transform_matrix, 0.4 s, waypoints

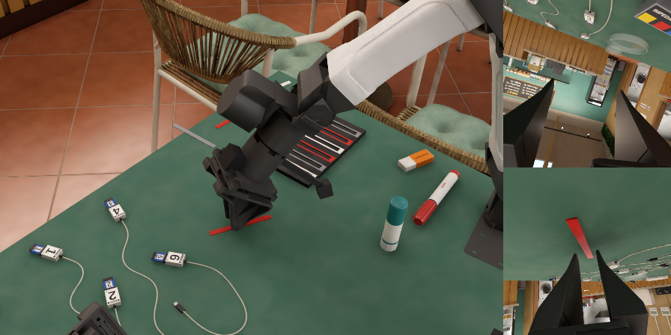R 405 -55 17, 37 51 -78, -81 59 -1, 22. L 354 303 129, 89 -16 -43, 11 98 -14, 75. Camera 53 431 701, 40 -60 -69, -83 -55 0
right matrix: -0.454 -0.809 0.373 0.405 -0.631 0.588 0.506 -0.055 -0.629 -0.005 -0.777 0.017; gripper: 0.022
left matrix: -0.447 0.108 0.888 0.354 -0.076 0.985 -0.158 0.303 -0.891 -0.138 -0.432 0.129; gripper: 0.075

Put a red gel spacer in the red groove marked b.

right matrix: -0.456 -0.807 0.374 0.405 -0.635 0.590 0.499 -0.055 -0.624 -0.010 -0.782 0.013; gripper: 0.009
left matrix: -0.447 0.109 0.888 0.354 -0.076 0.984 -0.158 0.303 -0.891 -0.138 -0.432 0.129
